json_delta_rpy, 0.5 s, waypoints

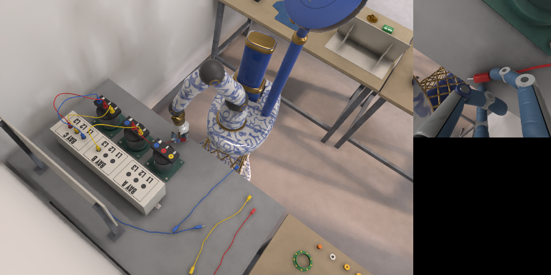R 241 -191 22, 3 16 -99, -15 -98 -17, 33, tips 0 28 102, 20 12 145, -19 10 146. Base. Camera 963 143 1488, -47 -13 -87, -41 91 8

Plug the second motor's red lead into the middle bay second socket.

{"arm": {"position": {"x": 1.2, "y": -7.9, "z": 38.7}, "rotation": {"roll": 5.6, "pitch": -0.5, "yaw": 7.6}, "thumb": {"thumb_x": 0.0, "thumb_y": -0.1, "thumb_z": 0.0}, "index": {"index_x": -1.1, "index_y": 0.0, "index_z": 0.9}, "middle": {"middle_x": -1.0, "middle_y": 1.0, "middle_z": 1.0}}, "base": {"forward": 0.0, "left": 0.2, "turn_left": 0.0}}
